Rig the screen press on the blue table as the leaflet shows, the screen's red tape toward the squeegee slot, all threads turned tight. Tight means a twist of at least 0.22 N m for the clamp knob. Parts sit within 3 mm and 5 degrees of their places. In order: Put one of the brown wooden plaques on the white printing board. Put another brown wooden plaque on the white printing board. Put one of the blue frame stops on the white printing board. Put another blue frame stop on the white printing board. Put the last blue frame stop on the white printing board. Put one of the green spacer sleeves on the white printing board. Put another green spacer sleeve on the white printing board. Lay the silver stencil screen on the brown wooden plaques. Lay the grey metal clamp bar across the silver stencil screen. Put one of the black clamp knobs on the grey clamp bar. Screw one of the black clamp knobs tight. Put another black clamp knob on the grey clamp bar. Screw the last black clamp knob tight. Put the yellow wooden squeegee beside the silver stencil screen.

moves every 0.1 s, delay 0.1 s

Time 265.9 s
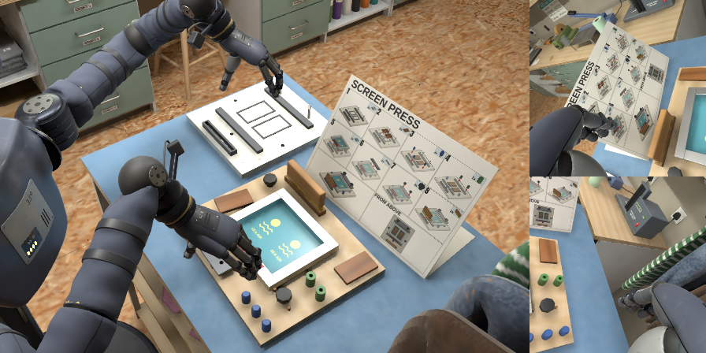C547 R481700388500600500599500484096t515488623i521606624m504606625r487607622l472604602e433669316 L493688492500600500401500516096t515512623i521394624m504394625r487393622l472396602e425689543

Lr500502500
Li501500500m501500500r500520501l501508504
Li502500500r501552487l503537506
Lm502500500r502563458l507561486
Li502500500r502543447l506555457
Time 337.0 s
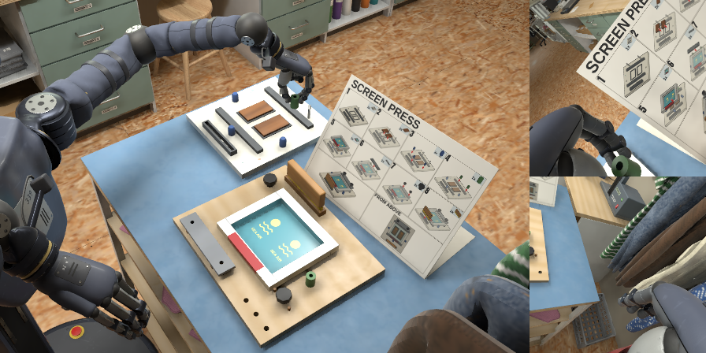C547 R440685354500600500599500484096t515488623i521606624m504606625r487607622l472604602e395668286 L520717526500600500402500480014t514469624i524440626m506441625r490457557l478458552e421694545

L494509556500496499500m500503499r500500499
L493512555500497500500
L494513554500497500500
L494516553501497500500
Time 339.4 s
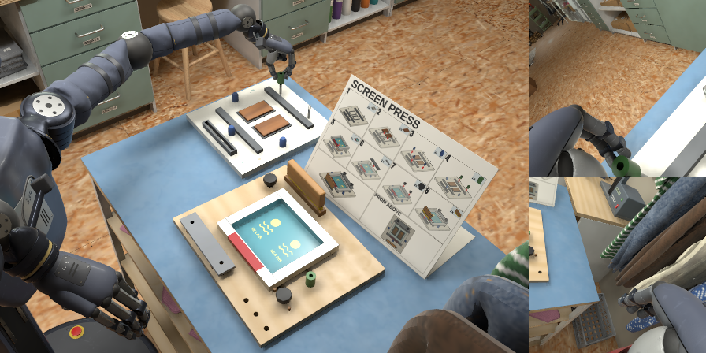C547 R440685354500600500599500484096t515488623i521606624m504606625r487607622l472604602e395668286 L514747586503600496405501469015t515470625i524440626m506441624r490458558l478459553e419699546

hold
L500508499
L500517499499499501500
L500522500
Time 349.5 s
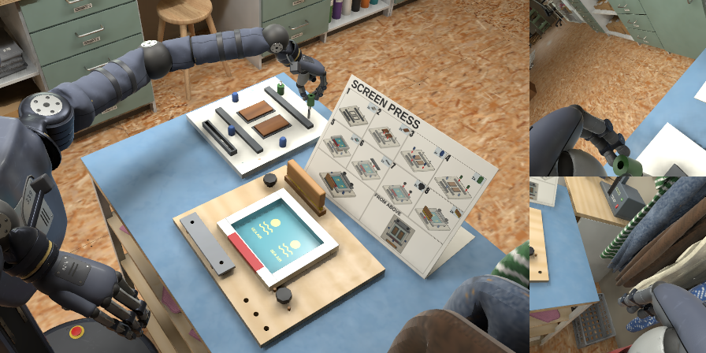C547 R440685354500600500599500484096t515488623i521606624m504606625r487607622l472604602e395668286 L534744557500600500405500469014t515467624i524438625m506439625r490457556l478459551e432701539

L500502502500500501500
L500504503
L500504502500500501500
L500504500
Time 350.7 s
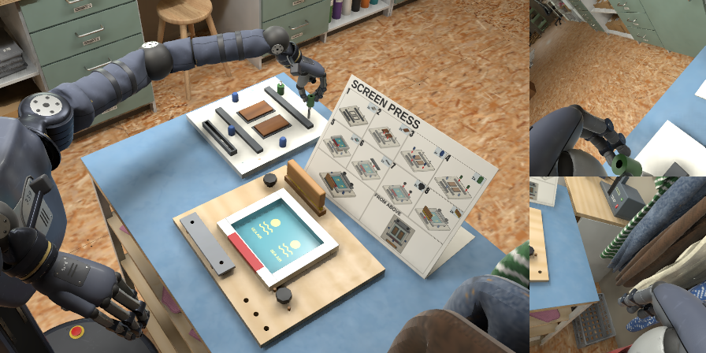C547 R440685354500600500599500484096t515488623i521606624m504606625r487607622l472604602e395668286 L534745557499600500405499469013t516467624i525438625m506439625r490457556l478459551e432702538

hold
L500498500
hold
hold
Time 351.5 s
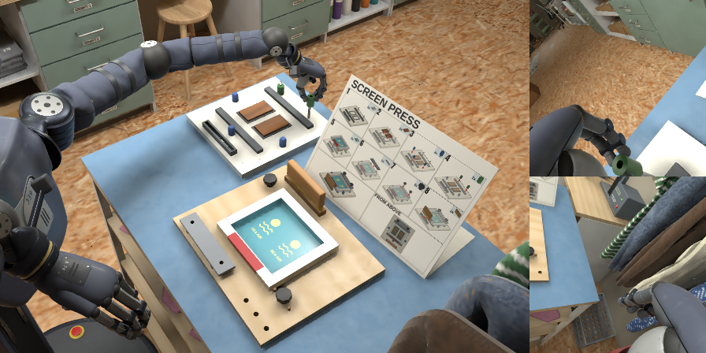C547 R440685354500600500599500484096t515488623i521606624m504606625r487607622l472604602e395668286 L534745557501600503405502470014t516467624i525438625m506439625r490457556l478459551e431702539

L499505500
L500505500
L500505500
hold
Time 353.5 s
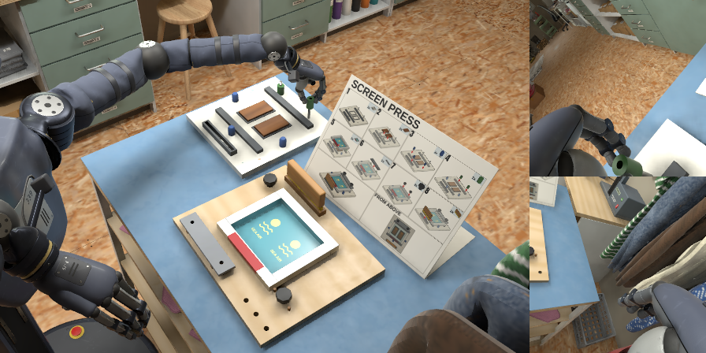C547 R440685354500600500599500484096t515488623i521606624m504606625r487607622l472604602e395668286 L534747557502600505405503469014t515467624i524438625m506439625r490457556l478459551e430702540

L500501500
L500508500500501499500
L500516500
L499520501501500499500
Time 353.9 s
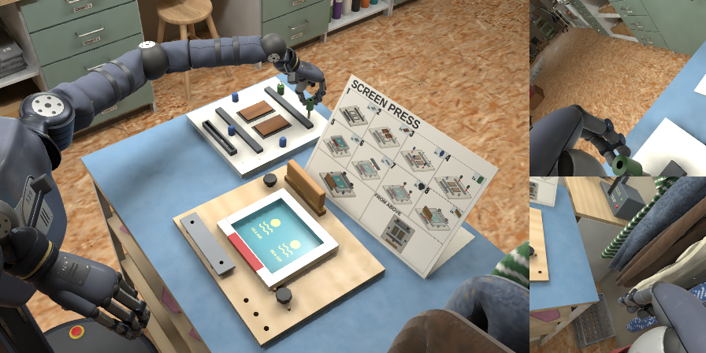C547 R440685354500600500599500484096t515488623i521606624m504606625r487607622l472604602e395668286 L534750557503600505405504470014t515467624i524438625m506439625r490457556l478459551e429703540

L500520500
L500516500
L500510500
L500505500
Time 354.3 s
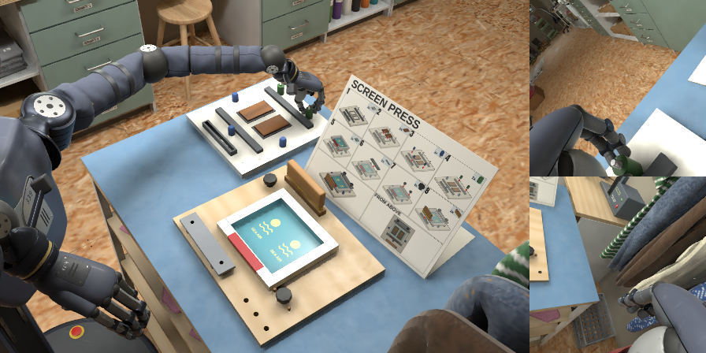C547 R440685354500600500599500484096t515488623i521606624m504606625r487607622l472604602e395668286 L534757557503600506405505469014t515467624i524438625m506439625r490457556l478459551e429705540

hold
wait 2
L500501501t501496499i499502499m500501499
L500500501t501500500i500499500m500500501
Lt500502500i500498500m500498500
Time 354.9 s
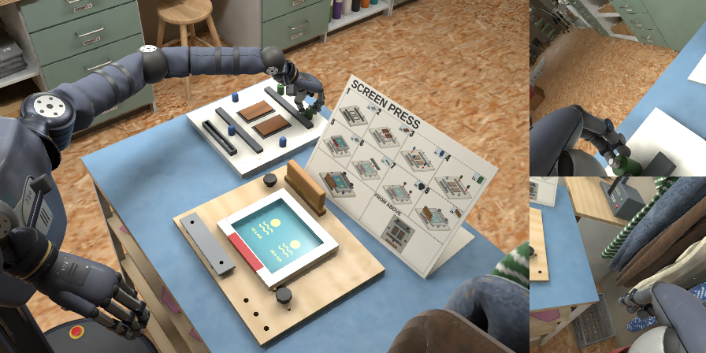C547 R440685354500600500599500484096t515488623i521606624m504606625r487607622l472604602e395668286 L534757557503600506405505469014t515468624i524438625m506439625r490457556l478459551e429705540

L500498500t500503500i500497500m500497500
L500490500t500504500i500496500m500496500
L499480499500501500500t500508500i500492500m500491500r500501502l500501501
L494470491499503501500t500509500i500492500m500490500r500503503l501503503
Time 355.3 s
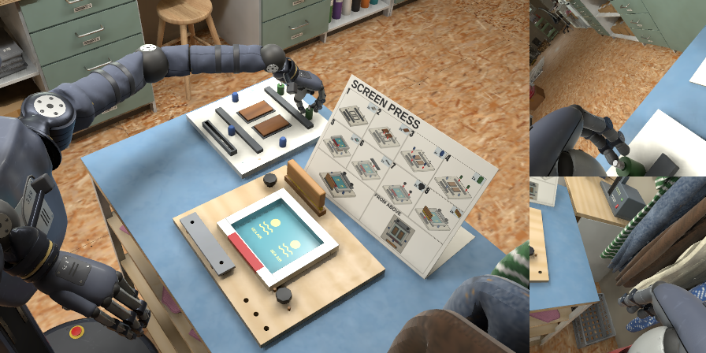C547 R441685354500600500599500484096t515488623i521606624m504606625r487607622l472604602e395668286 L534753557503600506405505470024t515473624i525433625m506434625r490457556l478459551e429704540

L489463481499506501500r500502506l501502505
L486462471499509501500t500504500r500501504
L485465464499510502500i499498500m500498500r500500503l500500502e489488507
L486470458499511502500r500500502l500499503e492490505
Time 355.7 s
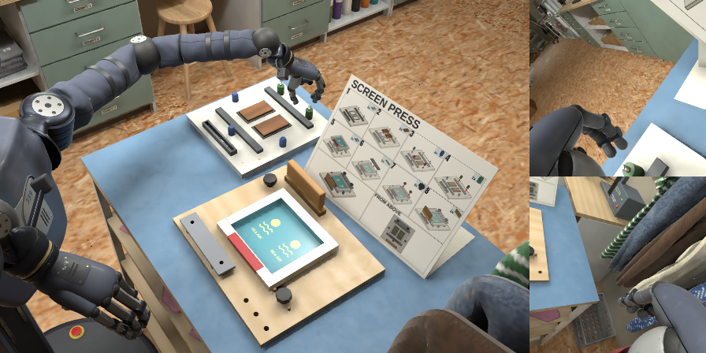C547 R440684354500600500599500484096t515488623i521606624m504606625r487607622l472604602e395668286 L529739547503600505402503479038t515479624i524427625m506427625r490459561l479461556e425701543

L489475454499512502500r500500502e498493502
L490479452499513503500t500501500r500500502e501494500
L491483449499513503500r500500502l500500502e506498497
L493486448499513503500r500500502e508499496
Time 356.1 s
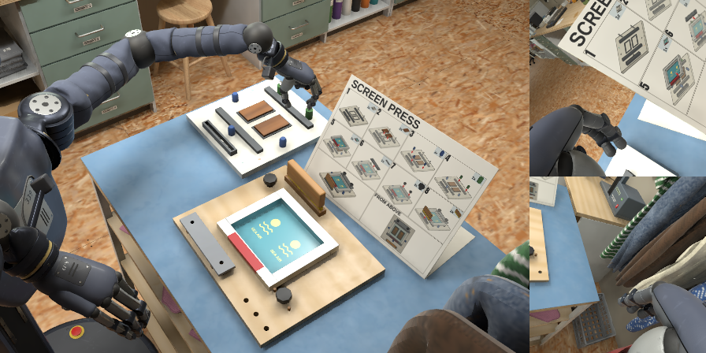C547 R440685354500600500599500484096t515488623i521606624m504606625r487607622l472604602e395668286 L523728528500600504400500497039t515480624i524426625m506426625r490459564l478460558e422697544

L494490447499514503500r500500502
L495492447499515503500l501501500
L495495446499515503500
L496498446500515503500
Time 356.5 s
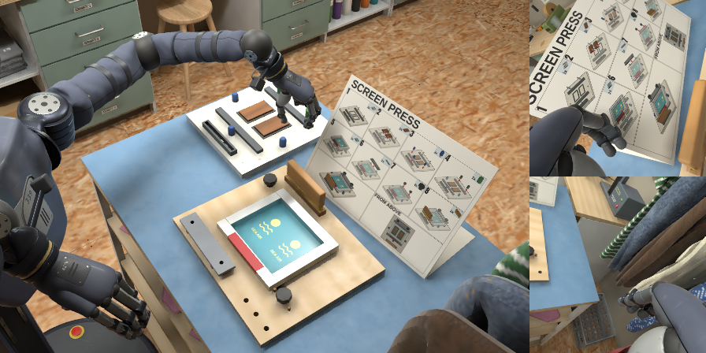C547 R440685354500600500599500484096t515488623i521606624m504606625r487607622l472604602e395668286 L520724505497600504402496519040t515480624i523426625m506426625r490460566l479461559e427697542

L497500446500515503500
L499503446500515503500
L499505446500515502500e523501482
L500508447500515502500
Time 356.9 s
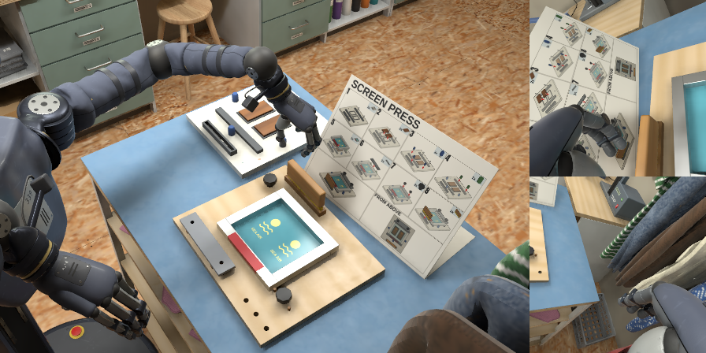C547 R440684354500600500599500484096t515488623i521606624m504606625r487607622l472604602e395668286 L518725481494600505409492540040t515480624i523426625m506426625r490460566l479461559e437699535

L501511448501514503500
L502515448501514503500
L503517449500514502500
L505521451500513502500
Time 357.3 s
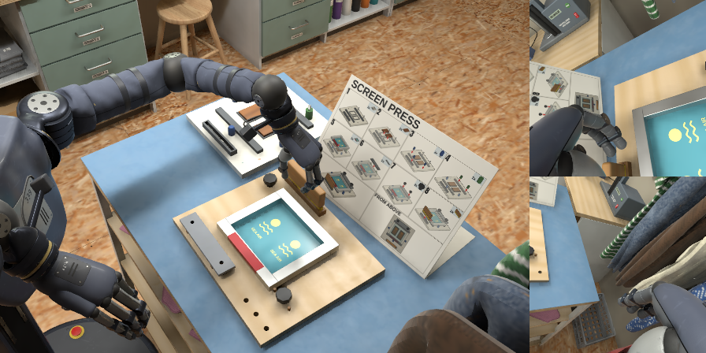C547 R440685354500600500599500484096t515488623i521606624m504606625r487607622l472604602e395667286 L518730458491599508420488559040t515480624i523426625m506426625r490460566l479461559e448700524

L506525453501513502500e521507470
L507529456501512501500
L509532461501511501500
L509533469501510501500
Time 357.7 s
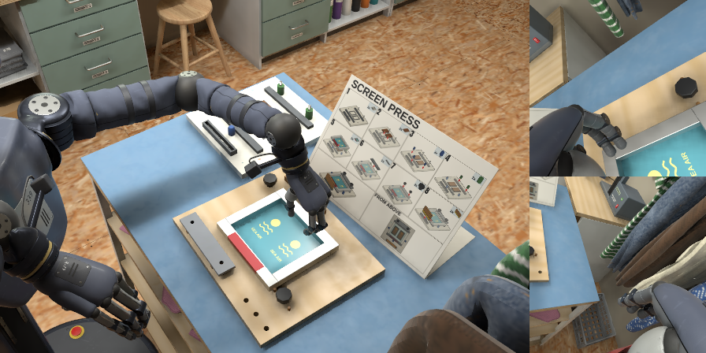C547 R440685354500600500599500484096t515488623i521606624m504606625r487607622l472604602e395668286 L521742438490599512433485573040t515480624i523426625m506426625r490460566l479461559e457704511

L509530478501509501500
L506524487500508500500
L504516493500505500500
L502508498500502500500
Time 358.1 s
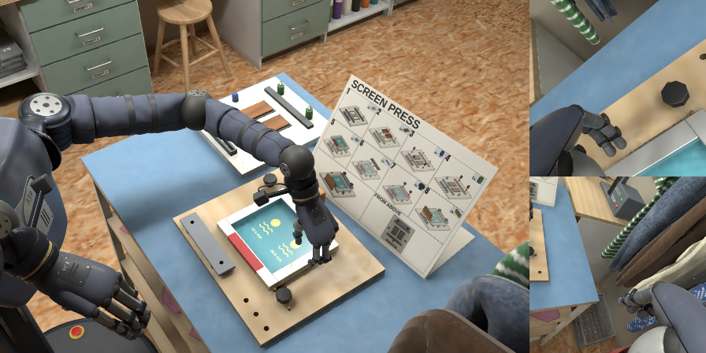C547 R440685354500600500599500484096t515488623i521606624m504606625r487607622l472604602e395668286 L524754430490598514444483581040t515480624i523426625m506426625r490460566l479461559e461710499

L500503499500501500500
hold
hold
L500505500
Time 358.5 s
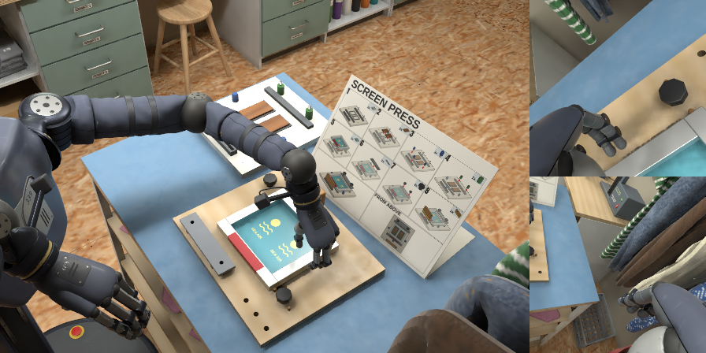C547 R440685354500600500599500484096t515488623i521606624m504606625r487607622l472604602e395668286 L524755429490598514444483581040t515480624i523426625m506426625r490460566l479461559e461711499

L501511500
L501514500
L500513501
L500509501
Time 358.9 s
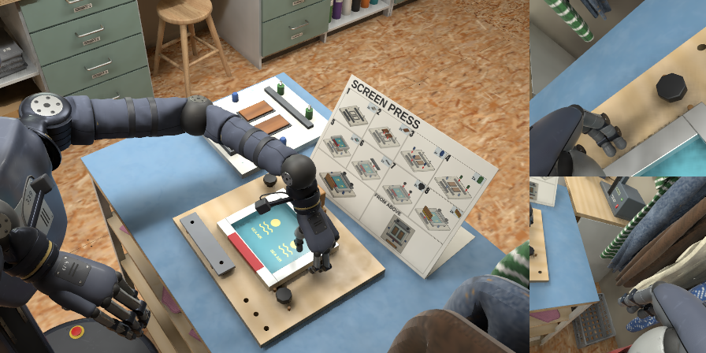C547 R440685354500600500599500484096t515488623i521606624m504606625r487607622l472604602e395668286 L525760429490598514444482581040t515480624i523426625m506426625r490460566l479461559e461713498

hold
Li500500501
hold
Lt500497501i500502501m500503501
Lt500496500i500504500m500504500
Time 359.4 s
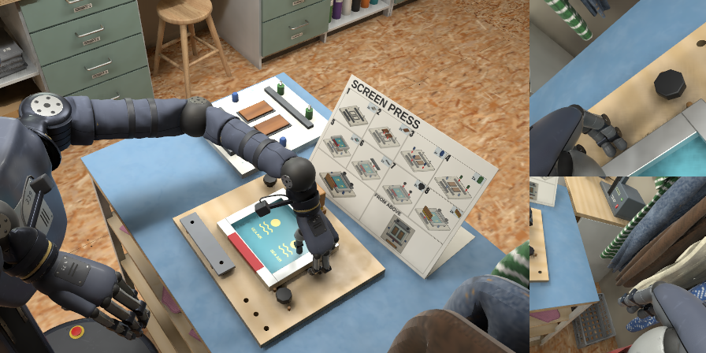C547 R440685354500600500599500484096t515488623i521606624m504606625r487607622l472604602e395668286 L525761429490599514444483581039t515480624i523427625m506426625r490460566l479461559e461713498

Lt500496500i500505500m500505500
Lt500495500i500506500m500505500
Li500505500m500505500
Lt500496500i500505500m500505500
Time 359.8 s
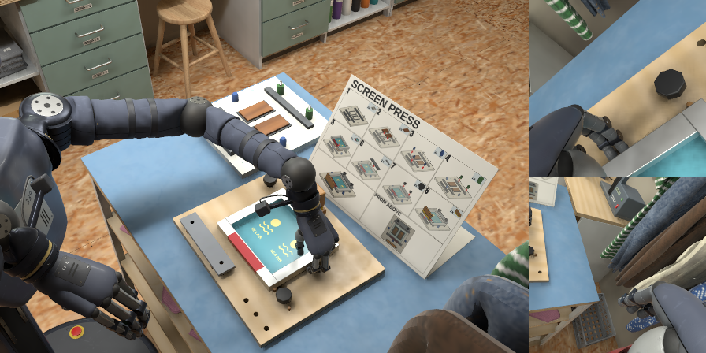C547 R440685354500600500599500484096t515488623i521606624m504606625r487607622l472604602e395668286 L525761429490599514444483581029t515475624i523432626m506432625r490460566l479461559e461713498

Lt500496500i500503500m500505500
Lt500495500i500500499m500499500
Lt500494499i500504499m500503499
Lt501482494i499510497m500509496r500500498l500499498
Lt503471488i498517495m500516493r500500497l500500497
Lt503468486i497518494m499517492
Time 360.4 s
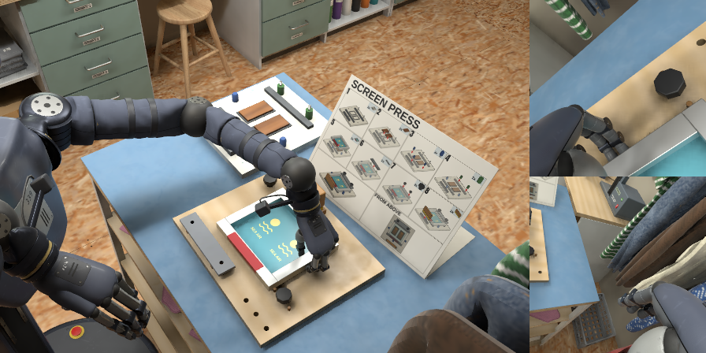C547 R440685354500600500599500484096t515488623i521606624m504606625r487607622l472604602e395668286 L525761429490598514444483581021t515471624i524435625m506435625r490460565l479461558e461713498

Lt503467486i497518494m499517493r500500497l501500497
L500498499503500502500r500500497
L500494499506500504500t504467486l501499498
L500485498r500500497l500500498
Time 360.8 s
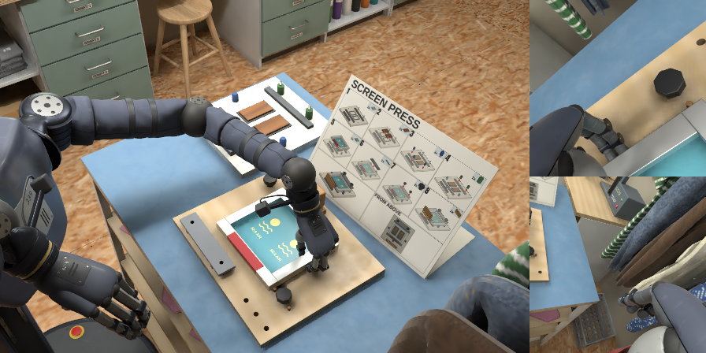C547 R440684354500600500599500484096t515488623i521606624m504606625r487607622l472604602e395668286 L525761429488598517445479581020t515471624i523436625m506436625r491460561l479461555e462712496

L499476500502500501500
L494465506t504466485r499499497l500500498
L489458514e498479515
L485457524500500502500
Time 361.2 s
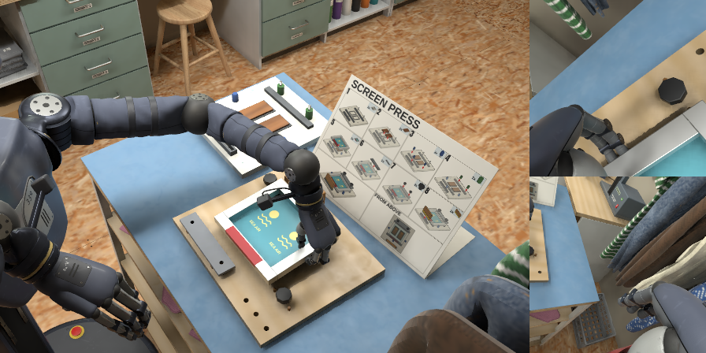C547 R441685354500600500599500484096t515488623i521606624m504606625r487607622l472604602e395668286 L524752430487597519445477580020t516472625i523437625m506437625r490460559l479461553e462708497

L483461533r500499499l500499499
L483467541500500502500
L485472546500500502500
L487477549t502466485m499515494r500499499l500499499
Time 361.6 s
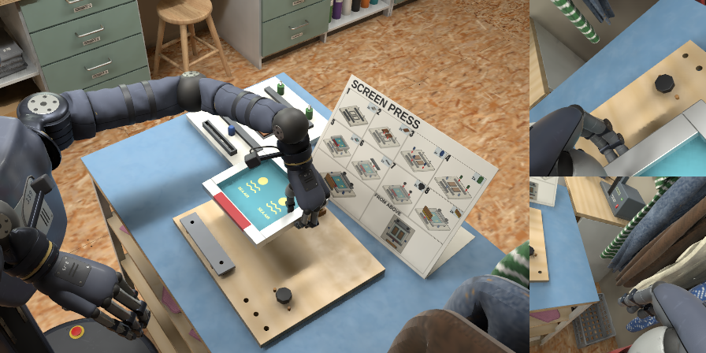C547 R441685354500600500599500484096t515488623i521606624m504606625r487607622l472604602e395668286 L517734446486597519445477580020t516472625i523437625m506437625r490458557l478459552e456701513

L488481551500500502500
L490485553500500503500e477493529
L491489554500500503500e478492526
L493492554500500502500
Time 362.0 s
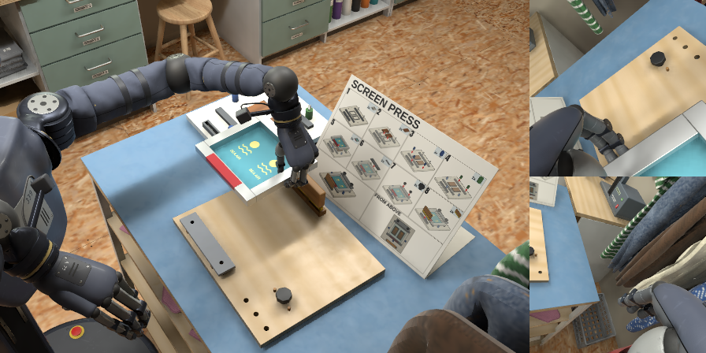C547 R440684354500600500599500484096t515488623i521606624m504606625r487607622l472604602e395668286 L513727466485597518445477580020t515472624i523437625m506437625r490458556l478459551e449699523

L494495555500500502500
L495498555500500502500
L497501555500500502500
L498504554500500502500
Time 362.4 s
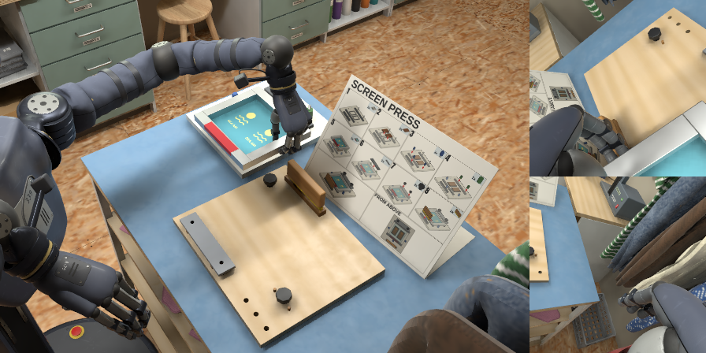C547 R440685354500600500599500484096t515488623i521606624m504606625r487607622l472604602e395668286 L510725490483597516446477581020t515472624i523437625m506437625r490458556l478459551e440697533

L500508554500500502500
L502511554500500502500
L504515552
L507520549501500502500e505499496
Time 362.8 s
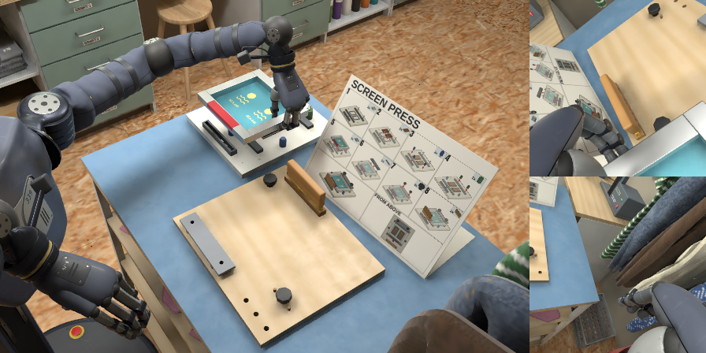C547 R440685354500600500599500484096t515488623i521606624m504606625r487607622l472604602e395668286 L511729517481597515446477581020t515472624i523437625m506437625r490458556l478459551e435698537

L509525545e511499492
L511526535501500501500
L512527525501500501500
L508524512
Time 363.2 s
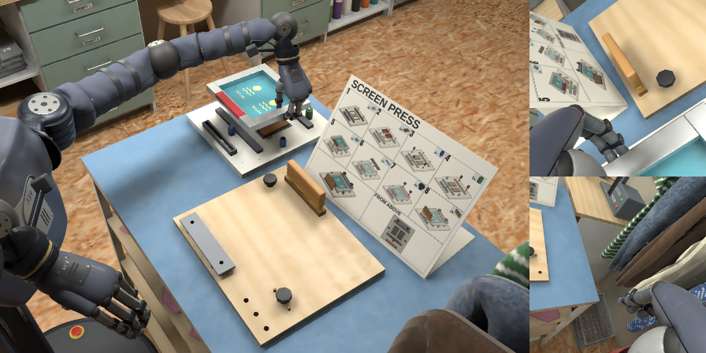C547 R440684354500600500599500484096t515488623i521606624m504606625r487607622l472604602e395668286 L515740534479597514447477581020t515472624i523437625m506437625r490458556l478459551e441699532

L503518503
L500509499
hold
hold
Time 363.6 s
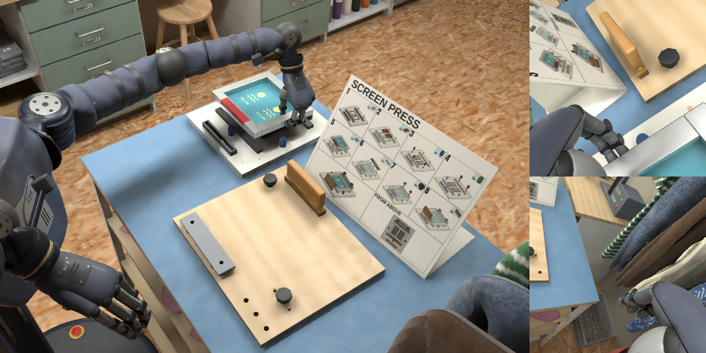C547 R440685354500600500599500484096t515488623i521606624m504606625r487607622l472604602e395668286 L517747536479597514447476581020t515472624i523437625m506437625r490458556l478459551e442701531

hold
hold
hold
L499498500
hold
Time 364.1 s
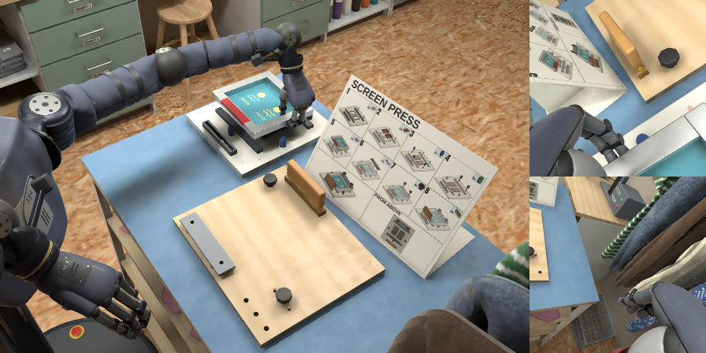C547 R441685354500600500599500484096t515488623i521606624m504606625r487607622l472604602e395668286 L517747536479597514447476581020t515472624i523437625m506437625r490458556l478459551e442701531

L499498499
hold
L500499499501500501500
hold
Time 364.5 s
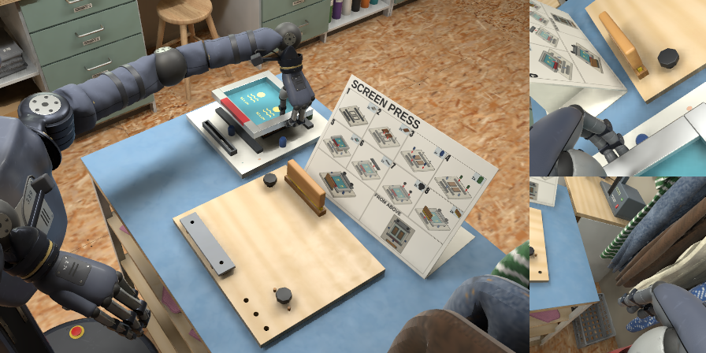C547 R441685354500600500599500484096t515488623i521606624m504606625r487607622l472604602e395668286 L516747536479597514447476581020t515472624i523437625m506437625r490458556l478459551e441701531

L500502499500500502500t504465484i499516494m500514494r500499500
L501508498499499503500
L502511497498499503500
L501511498
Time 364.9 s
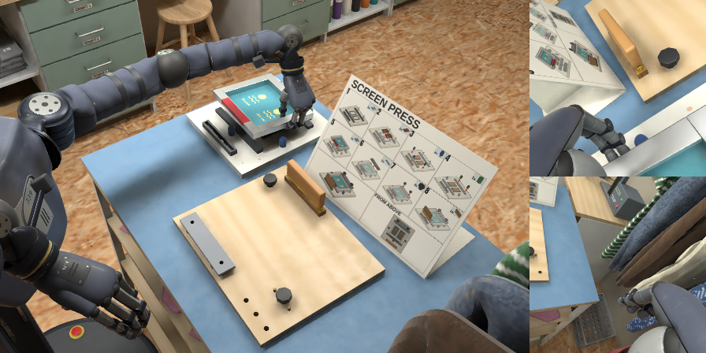C547 R440685354500600500599500484096t515488623i521606624m504606625r487607622l472604602e395668286 L517750536476596512447477581020t514471624i525437625m507436625r490457556l478459551e444702528

L501508500
L502505502
L503502502
L503501502501500500500
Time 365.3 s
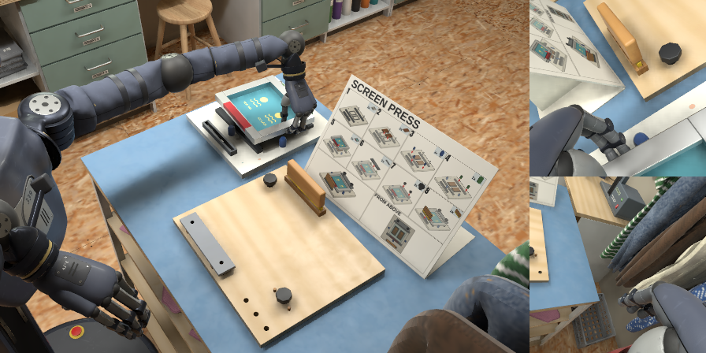C547 R440685354500600500599500484096t515488623i521606624m504606625r487607622l472604602e395668286 L518753536476596512446476581020t515471624i525437625m507436625r490457556l478459551e446702526

L502503501502501499500
L500505501502501498500
L498507500502500497500
L498507499502500495500
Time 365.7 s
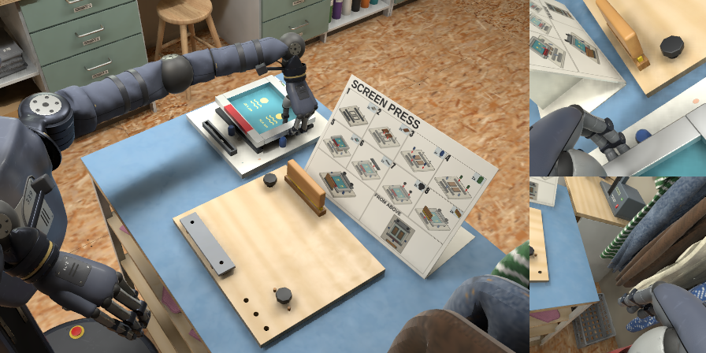C547 R440685354500600500599500484096t515488623i521606624m504606625r487607622l472604602e395668286 L519755536479597515446476581020t516471624i525436625m507436625r490457556l478459551e444704528

L497505499500500495500
L497503499498500496500
L498503499498500497500t504467485m498516493
L500502500
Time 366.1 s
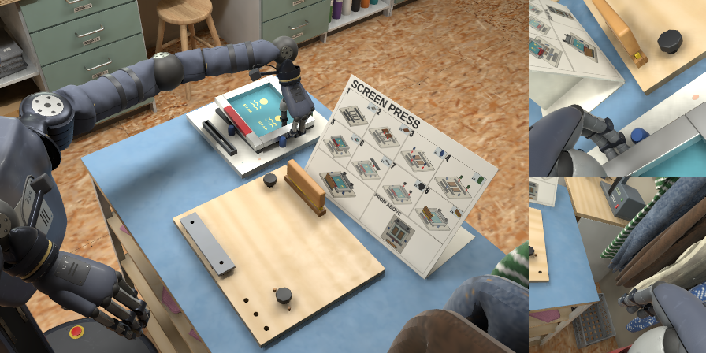C547 R440684354500600500599500484096t515488623i521606624m504606625r487607622l472604602e395668286 L518757536485598514445480581019t516470624i525436625m507435625r490457556l478459551e439705532

hold
hold
hold
L500500499503500502500
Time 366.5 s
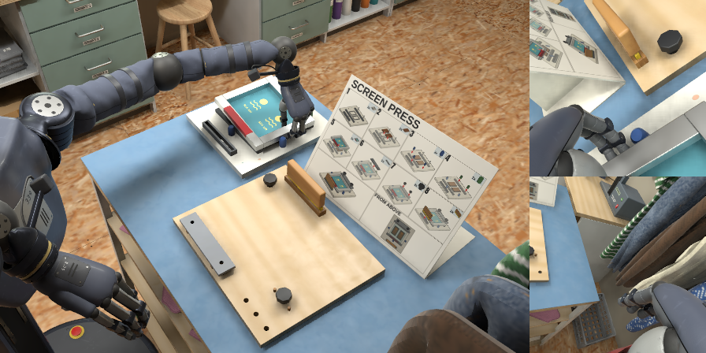C547 R440685354500600500599500484096t515488623i521606624m504606625r487607622l472604602e395668286 L518757536486598514445481581019t516470624i525436625m506435625r490457556l478459551e438706533

L501498499507499505500
L501498499507498505500
L500497499505497503500
hold
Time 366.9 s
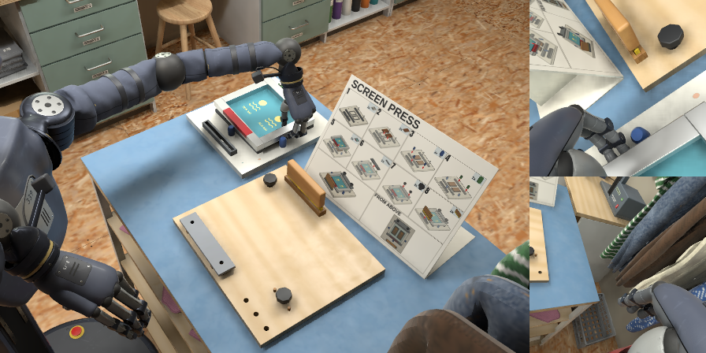C547 R441685354500600500599500484096t515488623i521606624m504606625r487607622l472604602e395668286 L518757536480596521444472578020t516471624i525437625m506436625r490457556l478459551e440705532

hold
L500499500
hold
hold
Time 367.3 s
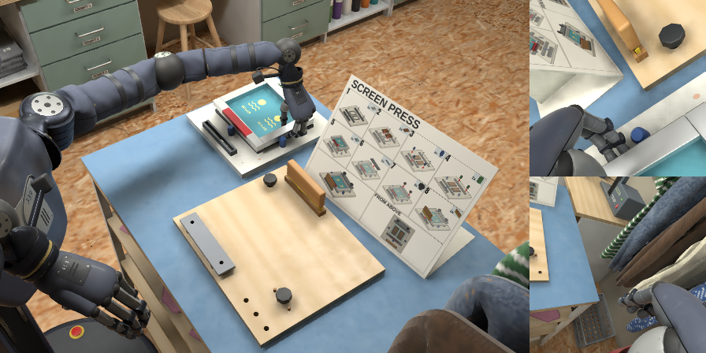C547 R441684354500600500599500484096t515488623i521606624m504606625r487607622l472604602e395668286 L518757536480596521444471577020t516471624i525436625m506436625r490457556l478459551e440705532

L500498500500500500500
L499499501498501499500
L499500501497501498500
L499500502497501498500
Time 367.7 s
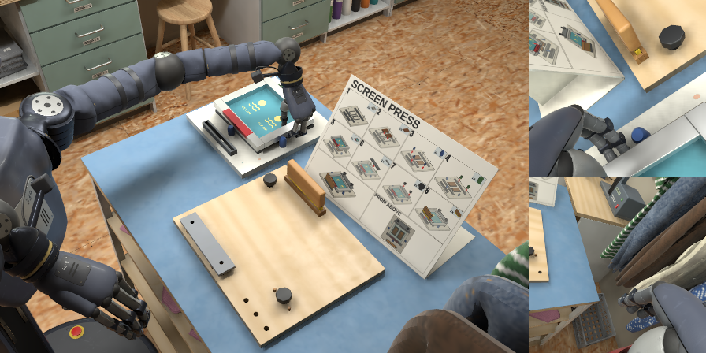C547 R440685354500600500599500484096t515488623i521606624m504606625r487607622l472604602e395668286 L518757536482596519444474579020t516471624i525436625m506436625r490457556l478459551e440705532

L499500502496501497500
L498501501495500496500
L498500501496500498500
L499500500499500500500
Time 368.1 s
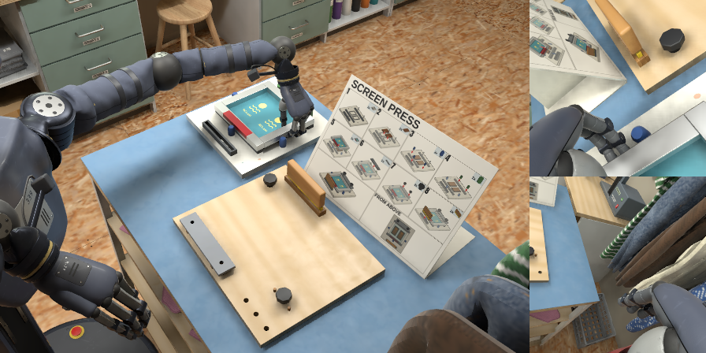C547 R441685354500600500599500484096t515488623i521606624m504606625r487607622l472604602e395668286 L518757537487598512443483580020t516471624i525436625m506436625r490457556l478459551e438706533

hold
hold
L501499499
hold
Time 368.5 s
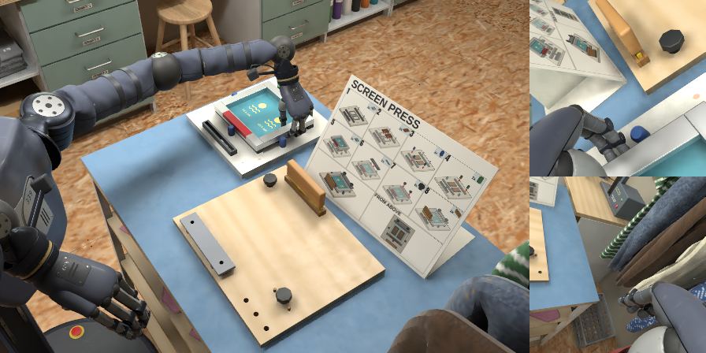C547 R440685354500600500599500484096t515488623i521606624m504606625r487607622l472604602e395668286 L518757537487598512443483581020t516471624i525436625m506436625r490457556l478459551e438706533

L501499499t505466485i496517494m500515494
L500499500500501500500
L500500500
L500500500500500500500
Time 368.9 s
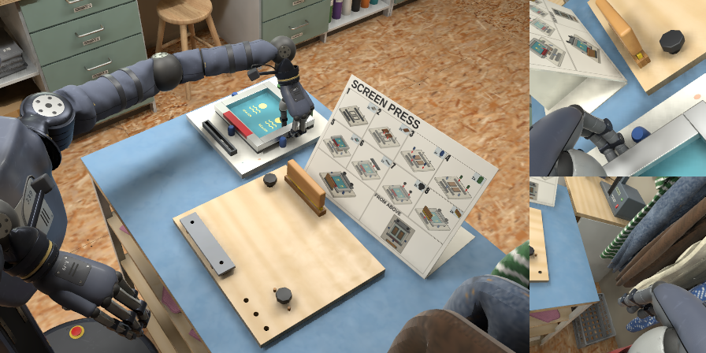C547 R440685354500600500599500484096t515488623i521606624m504606625r487607622l472604602e395668286 L518757537487598512444483581020t516471624i523436625m506436625r490457556l478459551e438706533

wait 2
L500500500500500500500t502482494i499509497m500508497
L500499500t500501500i500501500m500501500
Lt500501500i500498500m500499500
Lt500502500i500497500m500497500
Lt500502500i500496500m500496500
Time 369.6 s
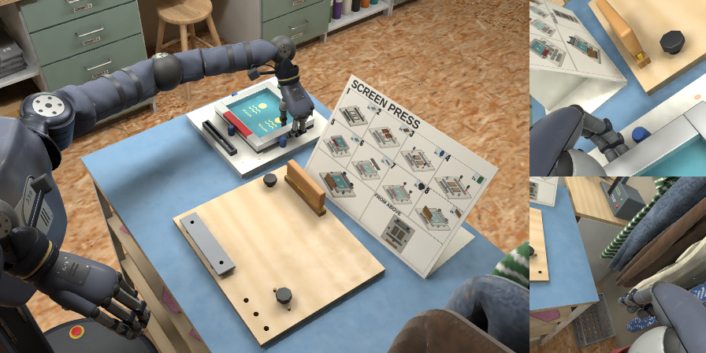C547 R440685354500600500599500484096t515488623i521606624m504606625r487607622l472604602e395668286 L518757537487599511444483581024t516474624i523435625m506435625r490457556l478459551e438706533

Lt500508500i500492500m500492500r500501502l500501501
Lt500516500i500485500m500485500r500500504l501502505
Lt500516500i500485500m500485500r500501504
Lm500489500l501502504
